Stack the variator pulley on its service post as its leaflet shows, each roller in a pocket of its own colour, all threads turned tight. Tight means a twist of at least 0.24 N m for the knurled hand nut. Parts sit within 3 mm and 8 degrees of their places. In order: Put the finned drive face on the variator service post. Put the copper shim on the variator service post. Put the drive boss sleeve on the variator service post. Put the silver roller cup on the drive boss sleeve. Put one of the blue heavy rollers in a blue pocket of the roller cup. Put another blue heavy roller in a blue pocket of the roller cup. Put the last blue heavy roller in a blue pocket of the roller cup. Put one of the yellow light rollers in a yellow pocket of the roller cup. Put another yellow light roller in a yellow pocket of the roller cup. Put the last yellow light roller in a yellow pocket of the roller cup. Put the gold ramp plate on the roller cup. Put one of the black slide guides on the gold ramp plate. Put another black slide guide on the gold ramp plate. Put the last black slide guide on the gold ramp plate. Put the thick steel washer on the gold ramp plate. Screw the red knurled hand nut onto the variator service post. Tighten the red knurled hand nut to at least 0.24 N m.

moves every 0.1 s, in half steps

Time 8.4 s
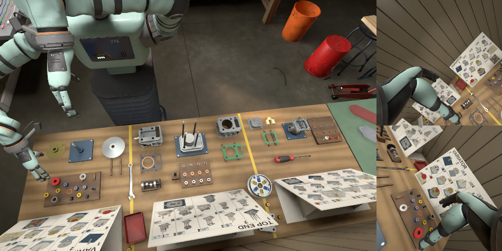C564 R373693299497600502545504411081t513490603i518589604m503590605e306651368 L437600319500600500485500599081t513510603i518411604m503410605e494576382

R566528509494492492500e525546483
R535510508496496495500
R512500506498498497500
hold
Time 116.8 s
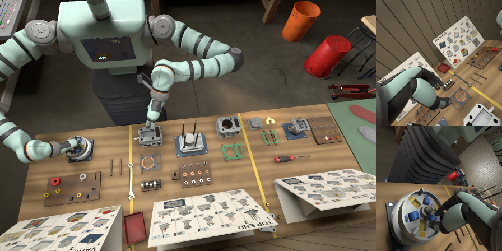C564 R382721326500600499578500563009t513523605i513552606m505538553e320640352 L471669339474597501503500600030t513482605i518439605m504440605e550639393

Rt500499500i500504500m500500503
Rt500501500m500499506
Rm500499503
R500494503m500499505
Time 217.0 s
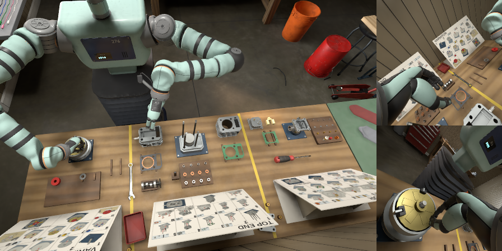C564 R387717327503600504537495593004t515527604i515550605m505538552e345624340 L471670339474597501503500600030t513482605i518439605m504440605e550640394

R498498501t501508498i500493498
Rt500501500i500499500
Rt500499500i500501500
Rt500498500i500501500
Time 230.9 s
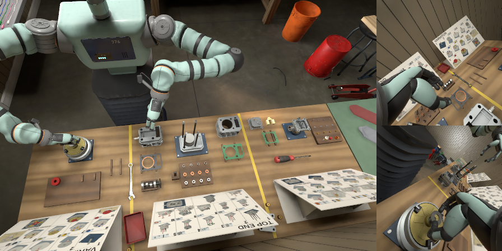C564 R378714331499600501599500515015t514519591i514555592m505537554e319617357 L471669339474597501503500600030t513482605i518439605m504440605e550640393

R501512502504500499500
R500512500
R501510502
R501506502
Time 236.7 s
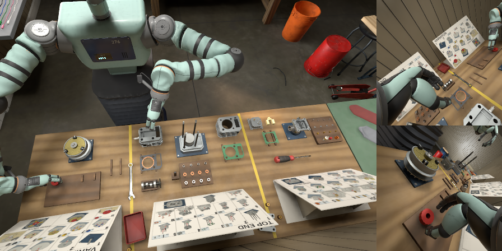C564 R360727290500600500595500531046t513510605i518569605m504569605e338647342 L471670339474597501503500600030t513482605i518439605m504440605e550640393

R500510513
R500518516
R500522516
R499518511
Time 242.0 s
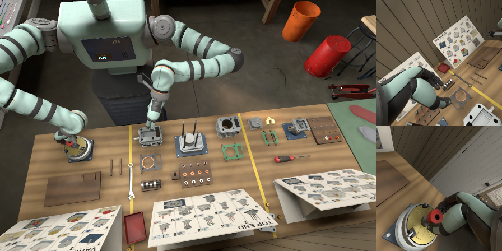C564 R378709331500600501400500500029t513518604i517561605m503560605e358608342 L471670339474597501503500600030t513482605i518439605m504440605e550640393

hold
hold
R497498500
hold
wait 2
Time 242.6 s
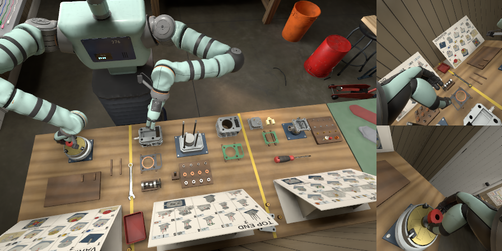C564 R378709331500600501400500500029t513518604i517561605m503560605e358608342 L471670339474597501503500600030t513482605i518439605m504440605e550640393

Re514490502
Re532476505
R500498503e546474507
R500500503e546478507
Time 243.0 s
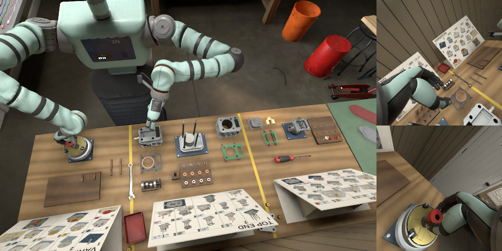C564 R378709331500600500400500500029t513518604i517561605m503560605e364604343 L471669339474597501503500600030t513482605i518439605m504440605e550640393

R498506501497500500500e521494501
R497508500e499510496
R496508501e489516493
R496506501t500512497e489518493
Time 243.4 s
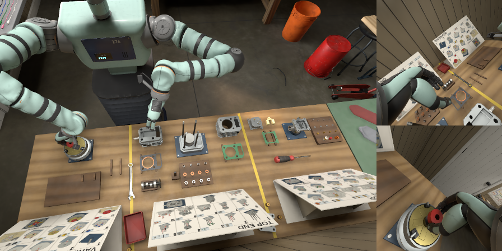C564 R377711330500600499400500500029t513518604i517561605m503560605e366605342 L471669339474597501503500600030t513482605i518439605m504440605e550640393

R497504502e491514495
R500504503e491516495
R500502503e489512496
R500502503e489512496
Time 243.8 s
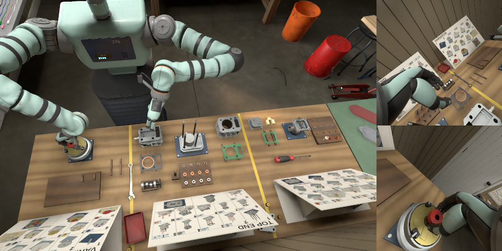C564 R378713330500600499400500500029t512518604i517560605m503560605e364607341 L471670339474597501503500600030t513482605i518439605m504440605e550640393

R498500501e489514496
R498500501499506498500e485512497
R498498501500520500500e481520495
R498498501500542500500
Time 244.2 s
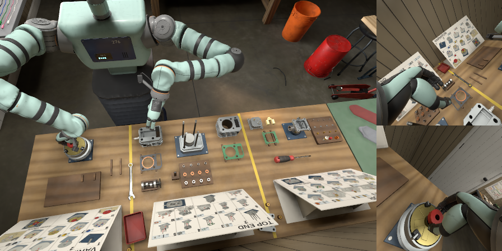C564 R378713330500600499401500511029t511518604i517560605m503560605e360610341 L471669339474597501503500600030t513482605i518439605m504440605e550640393

R498500501500572500500
R497500502500592500500
R497498502499600498500
R497498502499602498500
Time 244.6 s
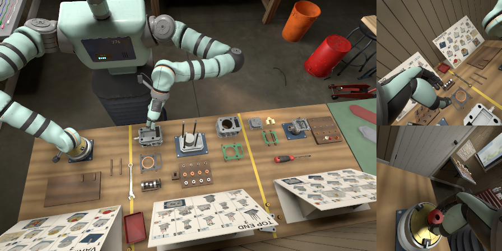C564 R377713330499600499431500573029t511518604i518560605m503560605e353617340 L471670339474597501503500600030t513482605i518439605m504440605e550640393

R497500502502600499500
R497500502502600499500t503513498i500492499
R498498501499602498500
R497498502499602498500
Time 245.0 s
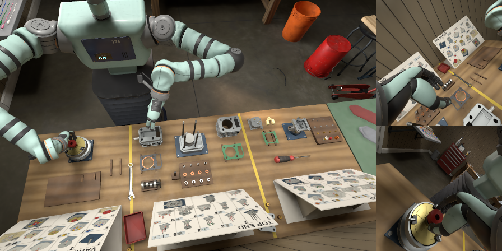C564 R377713331499600500502500600029t512519604i518561605m503560605e339623343 L471670339474597501503500600030t513482605i518439605m504440605e550640393

R497500502499600498500e432514531
R498500501500600500500
R498500501500602500500
R497500502499602498500
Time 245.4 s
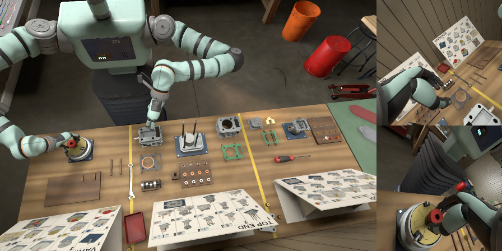C564 R377713331498600501571501570029t512519604i518561605m503561605e324625351 L471669339474596501503500600030t513482605i518439605m504440605e550640393

R497500502499602498500
R498500501499602498500
R498500501499602498500e464478544
R498498501499588498500
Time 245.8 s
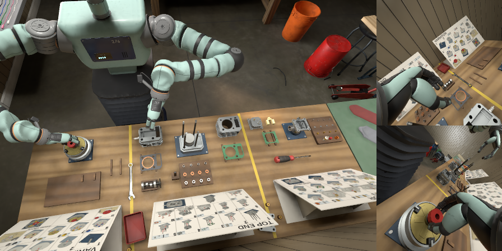C564 R377713331499600502600501501029t513519604i518561605m503561605e312622361 L471669339474597501503500600030t513482605i518439605m504440605e550640393

R500498503498558497500
R501498502499532498500
R500498500500522500500
R500500503500522500500
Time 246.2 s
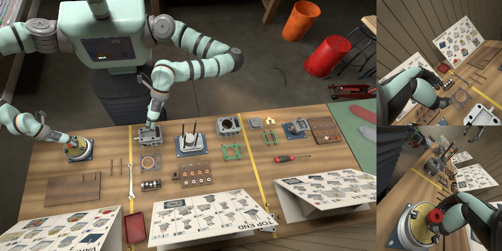C564 R377713331500600501597500475029t513519605i518561606m504561605e312617363 L471670339474597501503500600030t513482605i518439605m504440605e550640393

R501500502500522500500
R501498502500522500500
R500498503498522501500
R501498502499522498500e523480487
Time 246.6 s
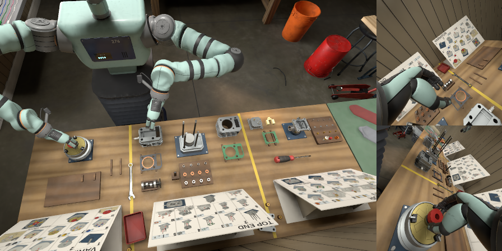C564 R377713331501600501591500458029t513519605i518561605m503560605e317611360 L471669339474597501503500600030t513482605i518439605m504440605e550640393

R503498500499532498500e511494494
R502498499500562500500e505502496
R500498500501588502500e495514497
R501498502501600502500e491538492
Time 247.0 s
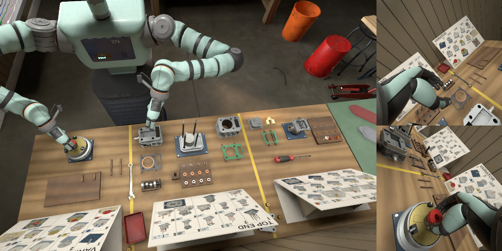C564 R378713331502600501557500418029t513517605i518560605m504559604e318611360 L471669339474597501503500600030t513482605i518439605m504440605e550640393

R500500500501602502500e492556483
R500500500498600501500e512560467
R500500500498600501500t503513497i499494498m500498500e535556454
R500500500500602500500
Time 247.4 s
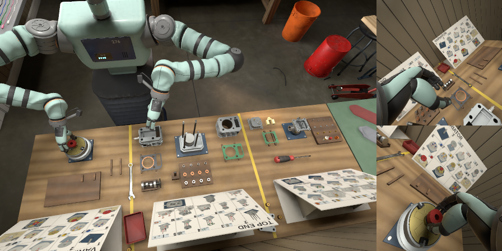C564 R377713331501600501483501401029t514518605i518560605m503559605e320623354 L471670339474597501503500600030t513482605i518439605m504440605e550640393

R501500502500588500500e569516448
R501498502498550501500t501514497i499493499
hold
hold
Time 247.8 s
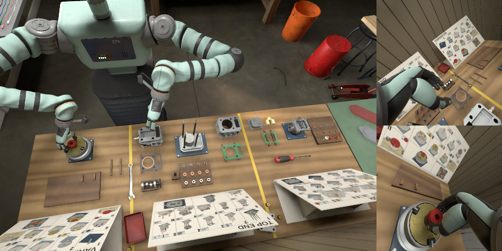C564 R378713331501600500453500412029t514518605i517561605m503560605e329624347 L471670339474597501503500600030t513482605i518439605m504440605e550640393

hold
hold
hold
R500500500500496500500t500509498i500495499m500498499
R499500498500486500500t500502500i500499500m500499500
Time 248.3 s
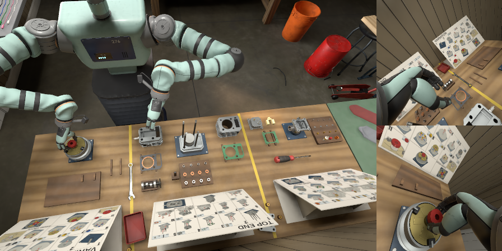C564 R378713331500600500455500411029t514518604i517561605m503560605e329625347 L471669339474597501503500600030t513482605i518439605m504440605e550640393

R499500498500450500500t500499500i500501500m500501500
R498500501500412500500t500499500i500502500m500502500
R498498504500396500500t500499500i500503500m500503500e426486564
R498496504499392498500t500498500i500503500m500503500e440472563
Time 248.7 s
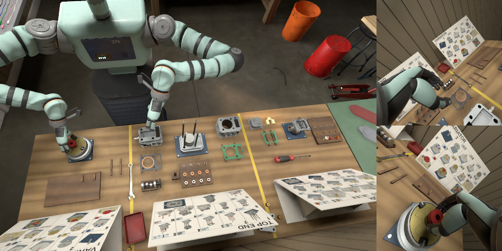C564 R378714331499600501508501400034t514515605i517562605m503561605e317624356 L471670339474597501503500600030t513482605i518439605m504440605e550640393

R500496503499390498500t499495500i500505500m500505500
R498496504500392500500t499496500e476476537
R500498503502392499500t499498500i500502500m500503500
R503496500499392496500
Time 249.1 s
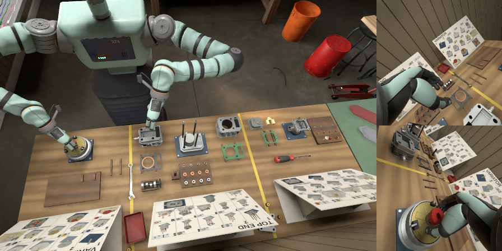C564 R377714331498600501579502439042t513512605i517567605m503566605e312616363 L471669339474597501503500600030t513482605i518439605m504440605e550640393

R503492498499394496500e566450455
R500494500500396500500e558476457
R497496505501394502500e534512466
R497496505501392502500e525532467
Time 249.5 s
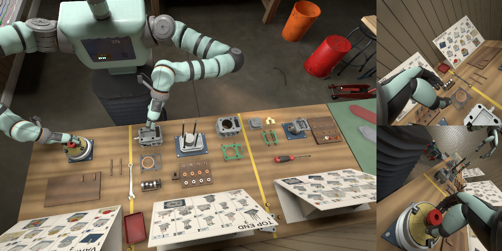C564 R378713331501600499599499515042t513512605i517567605m503566605e323612355 L471670339474597501503500600030t513482605i518439605m504440605e550640393

R492500503502392503500e524544466
R496500501501394502500e531546462
R497498500500394503500
R500498500500392503500
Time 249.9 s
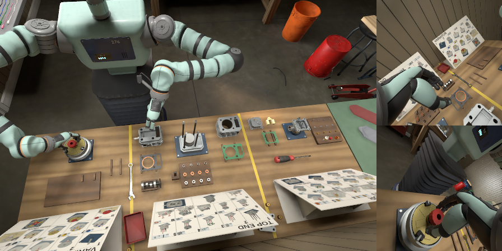C564 R377714331500600500557500582042t513512605i517567605m503566605e330619348 L471670339474597501503500600030t513482605i518439605m504440605e550640393

R503494500501392502500
R501496502501392502500e568508469
R500498503498392501500
R501498502498392501500
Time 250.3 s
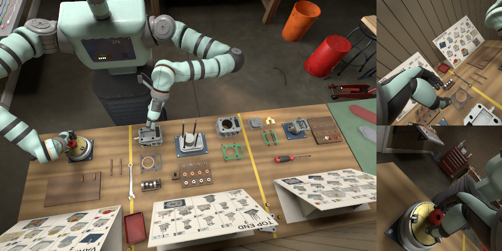C564 R377714331501600500478500598042t513512605i517567605m503566605e345619341 L471669339474597501503500600030t513482605i518439605m504440605e550640393

R501496502500392503500
R501496502500392503500e551486493
R501496502498392501500
R500496500498392501500
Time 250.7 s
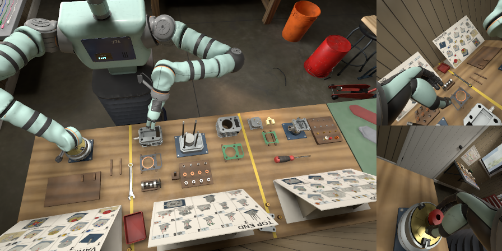C564 R377714330500600500413500550042t513512605i517567605m503566605e356614340 L471670339474597501503500600030t513482605i518439605m504440605e550640393

R498496501500392500500e524476504
R500496503500394500500e504484505
R500498503498394501500e499482506
R501498502498398501500
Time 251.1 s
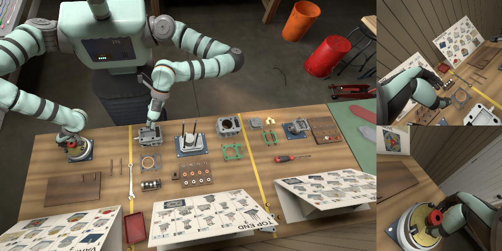C564 R377713330500600500402500480042t513512605i517567605m503566605e359609341 L471669339474597501503500600030t513482605i518439605m504440605e550640393

R501498504500436500500
R501496504500478500500
hold
hold
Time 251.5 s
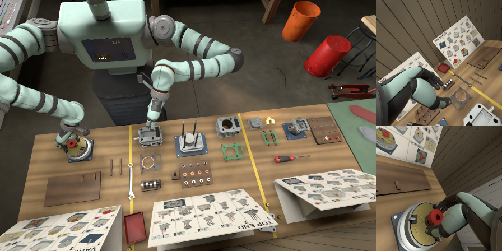C564 R378713331500600500417500444042t513512605i517567605m503566605e360607342 L471670339474597501503500600030t513482605i518439605m504440605e550640393

hold
Re510498500
Re525484503
Rt500505500i500496500m500496500e528486503
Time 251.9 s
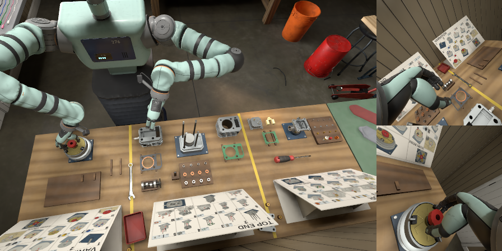C564 R378714331500600500417500444042t513512605i517567605m503566605e362605342 L471670339474597501503500600030t513482605i518439605m504440605e550640393

R498498501499500498500t500506500i500495500m500495500
R498496501t500506500i500495500e492504499
R497498502500504500500t500505500i500495500m500495500e485510497
R497498502500512500500t500504499i500498500m501500500e489514496
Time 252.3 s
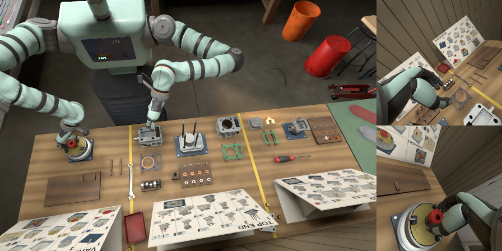C564 R378713330500600500416500446032t513517605i517561605m503561605e362606342 L471670339474597501503500600030t513482605i518439605m504440605e550640393

R497498502500520500500t500510498i500495499m500498500
R498498501500536500500t501516496i500491498m500497499
R498498501500566500500t501517496m500496499
R496498501500588500500i500491498m500495499
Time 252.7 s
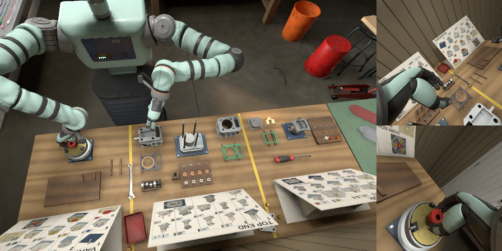C564 R378713330500600500402500482029t512519604i518560605m503561605e361609341 L471670339474596501503500600030t513482605i518439605m504440605e550640393

R496498501500596500500i499490498
R497498502500598500500t503517496
R495498504499598498500t503516497
R495498504499596498500t503515497i499491498
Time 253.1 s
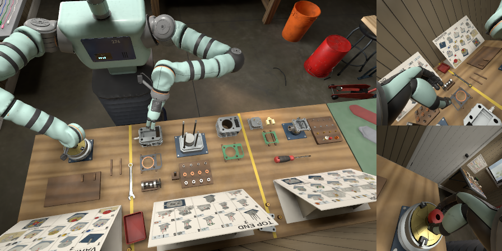C564 R377713330500600499416500555029t512518605i518560605m503560605e354616340 L471670339474597501503500600030t513482605i518439605m504440605e550640393

R497498502500598500500
R497498502500598500500t502513497i500493498m501497499
R497498502499596498500t502512498
R498498504499596498500t502511498i500494499
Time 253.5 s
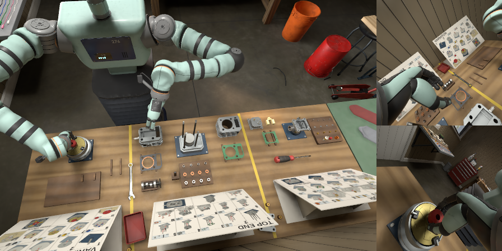C564 R377714331499600499476500597029t513518605i518560605m504561605e343623341 L471670339474597501503500600030t513482605i518439605m504440605e550640394

R498498504502596499500i499494499m500497499
R497498502502598499500t502512497
R498498504499598498500
R498498504499598498500e433508541
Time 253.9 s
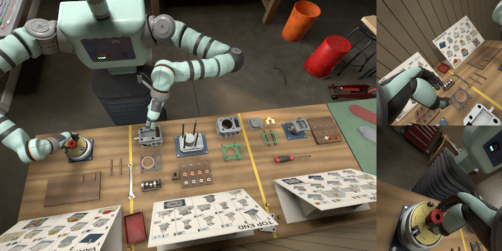C564 R377714331499600500549500587029t513519604i518560605m503561605e327627348 L471669339474597501503500600030t513482605i518439605m504440605e550640394

R500498503499596498500t503512497i499492498m500496499
R500498503499596498500t503513497i500491498m500495499
R500498503499598498500t503514497i500490498
R500498503500598500500t502515497
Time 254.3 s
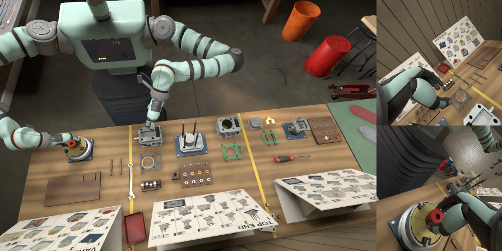C564 R377714331499600501595500530029t514519604i518561605m503561605e314627359 L471669339474597501503500600030t513482605i518439605m504440605e550640393

R500498503498598501500e473470537 Le500502500
R501498502497584500500t502514497
R501498502498554497500t501512497
R501498502499528498500i499490498
